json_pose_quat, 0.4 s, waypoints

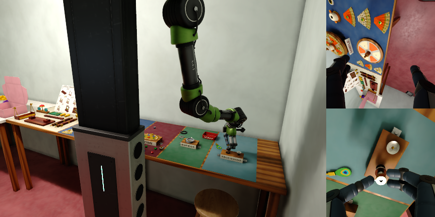R 473 -418 871, -1 0 -100, -90 -44 1, 23, tips 0 -21 129, 12 19 130, -12 19 130. L 281 427 1048, 33 34 -88, -94 6 -33, 126, tips 0 75 145, 12 -74 147, -12 -74 147. Base. Camera -689 -454 1441, 89 36 -29, 38 -93 0
{"right": {"position": [0.473, -0.418, 0.871], "rotation": [0.004, 0.850, -0.527, -0.006], "gripper": 0.023, "thumb": [0.000, -0.021, 0.129], "index": [0.012, 0.019, 0.130], "middle": [-0.012, 0.019, 0.130]}, "left": {"position": [0.281, 0.427, 1.048], "rotation": [0.247, -0.685, 0.686, 0.004], "gripper": 0.126, "thumb": [0.000, 0.075, 0.145], "index": [0.012, -0.074, 0.147], "middle": [-0.012, -0.074, 0.147]}, "base": [0.000, 0.000, 0.000]}

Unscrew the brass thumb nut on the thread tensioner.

{"right": {"position": [0.474, -0.418, 0.871], "rotation": [0.000, 0.602, -0.798, 0.000], "gripper": 0.010, "thumb": [0.000, -0.014, 0.129], "index": [0.012, 0.011, 0.130], "middle": [-0.012, 0.012, 0.130]}, "left": {"position": [0.282, 0.427, 1.048]}}
